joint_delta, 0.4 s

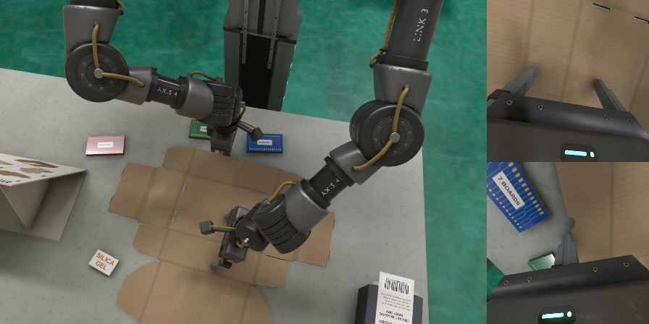R joints 52 -1 -122 91 -55 -44 91, 268 -13 16, 10 6 -99, 99 -3 10, 0. L joints 50 7 -88 48 -47 -6 28, 505 33 18, -1 -38 -92, -100 3 0, 109. Torso joints 938. Base. Camera 721 104 943, -42 -7 -90, -22 98 3

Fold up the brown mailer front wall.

R529517484600500353544501 L495490493475508509488501 T499 B500500500
